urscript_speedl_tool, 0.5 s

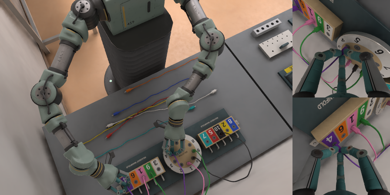R -81 962 -40, 64 67 -38, 58 -75 -34, 7, tips 0 -17 147, 9 2 144, -8 1 144. L 119 962 96, -3 70 -72, 3 72 70, 7, tips 0 16 147, 9 -2 143, -8 -2 143. Base. Camera 1868, 0 94 35, 100 0 0

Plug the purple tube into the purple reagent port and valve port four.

speedl(in_tool([0.001, -0.007, 0.004, 0.01, -0.01, -0.01]), a=5) # right
rq_move(255) # right
set_thumb([0.000, 0.000, 0.000]) # right
set_index([0.000, 0.000, 0.000]) # right
set_middle([0.000, 0.000, 0.000]) # right
speedl(in_tool([-0.001, 0.007, 0.004, 0.00, 0.00, 0.00]), a=5) # left
rq_move(255) # left
set_thumb([0.000, 0.000, 0.000]) # left
set_index([0.000, 0.000, 0.000]) # left
set_middle([0.000, 0.000, 0.000]) # left
set_base([0.000, 0.000, 0.000])
